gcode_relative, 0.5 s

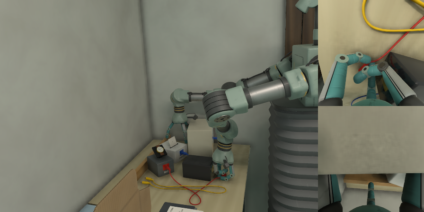R 652 -286 71, 0 0 -100, 47 88 0, 142, tips 0 -81 147, 70 40 146, -70 40 146. L 416 49 0, 15 -1 -99, 75 66 10, 16, tips 0 -28 100, 9 -3 132, -9 -3 131. Base. Camera 338 1173 625, 28 -93 -24, -96 -26 -8

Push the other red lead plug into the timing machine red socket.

T1 G91 G1 X-18.9 Y6.7 Z-3.6 A-0.1 B2.8 C0.2 S142.1
T2 G91 G1 X0.4 Y-0.5 Z-0.2 A0.0 B0.0 C0.0 S0.6
